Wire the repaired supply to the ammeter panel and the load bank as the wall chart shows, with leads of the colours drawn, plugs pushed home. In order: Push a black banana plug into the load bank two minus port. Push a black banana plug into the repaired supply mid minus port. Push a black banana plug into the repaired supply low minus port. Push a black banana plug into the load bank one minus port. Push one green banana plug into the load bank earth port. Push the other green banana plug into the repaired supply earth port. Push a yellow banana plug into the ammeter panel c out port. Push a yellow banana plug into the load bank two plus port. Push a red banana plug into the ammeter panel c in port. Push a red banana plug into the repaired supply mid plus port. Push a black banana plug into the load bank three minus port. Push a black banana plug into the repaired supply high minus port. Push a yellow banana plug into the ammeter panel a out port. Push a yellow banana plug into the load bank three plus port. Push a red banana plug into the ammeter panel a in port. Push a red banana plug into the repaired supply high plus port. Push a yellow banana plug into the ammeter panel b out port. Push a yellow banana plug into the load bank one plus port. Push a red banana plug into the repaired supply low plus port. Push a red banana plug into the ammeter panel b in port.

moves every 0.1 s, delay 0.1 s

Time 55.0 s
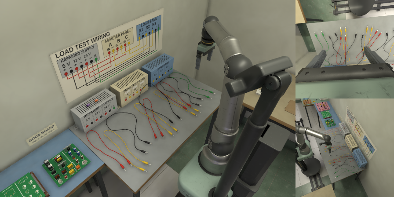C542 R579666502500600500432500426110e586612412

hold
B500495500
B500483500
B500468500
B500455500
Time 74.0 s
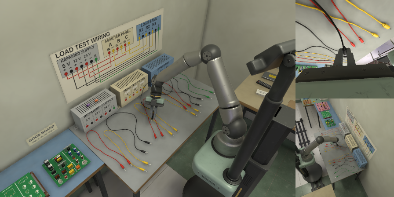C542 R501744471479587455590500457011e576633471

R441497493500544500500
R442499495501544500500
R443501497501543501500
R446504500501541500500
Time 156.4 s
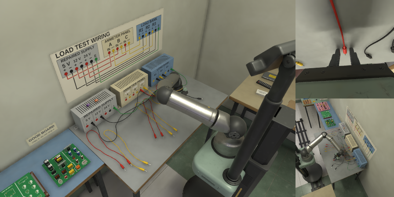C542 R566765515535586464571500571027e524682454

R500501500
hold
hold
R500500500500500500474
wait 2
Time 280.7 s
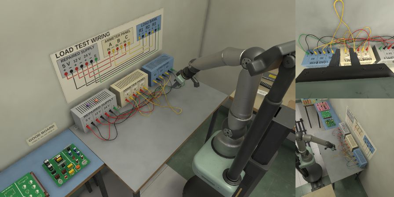C542 R544712511462586533434500425026e606612427

hold
hold
hold
hold
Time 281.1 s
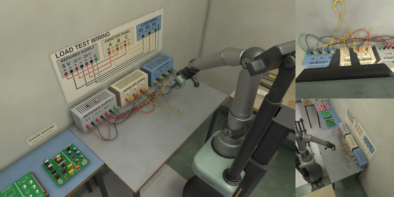C542 R544712511462587533434500425026e606612427

hold
hold
hold
hold
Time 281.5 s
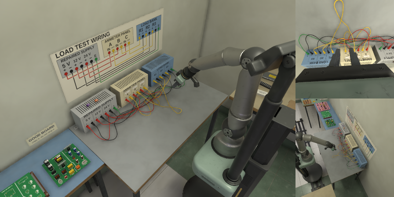C542 R544712511462587533434500425026e606612427

done
